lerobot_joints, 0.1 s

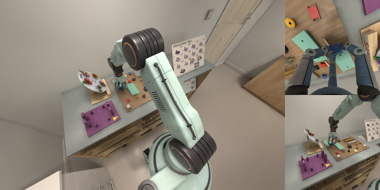R joints -9 41 86 -1 47 -24, 559 88 69, 0 0 -100, 83 55 0, 21, tips 0 -13 147, 25 14 148, -12 7 147. Torso joints 309. Base. Camera 33 176 691, 50 -27 -82, -47 -88 0
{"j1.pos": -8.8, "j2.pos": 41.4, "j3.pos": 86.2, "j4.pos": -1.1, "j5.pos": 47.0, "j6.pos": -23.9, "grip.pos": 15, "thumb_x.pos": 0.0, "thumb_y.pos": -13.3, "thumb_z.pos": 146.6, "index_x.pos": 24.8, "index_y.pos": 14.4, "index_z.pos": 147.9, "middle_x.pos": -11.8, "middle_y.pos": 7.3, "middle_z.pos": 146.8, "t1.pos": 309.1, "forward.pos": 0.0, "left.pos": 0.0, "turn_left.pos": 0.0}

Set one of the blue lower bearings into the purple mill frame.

{"j1.pos": -9.7, "j2.pos": 40.3, "j3.pos": 86.9, "j4.pos": -1.3, "j5.pos": 47.4, "j6.pos": -22.9, "grip.pos": 5, "thumb_x.pos": 0.0, "thumb_y.pos": -11.9, "thumb_z.pos": 145.9, "index_x.pos": 18.1, "index_y.pos": 10.3, "index_z.pos": 145.8, "middle_x.pos": -8.4, "middle_y.pos": 8.7, "middle_z.pos": 146.0, "t1.pos": 309.2, "forward.pos": 0.0, "left.pos": 0.0, "turn_left.pos": 0.0}
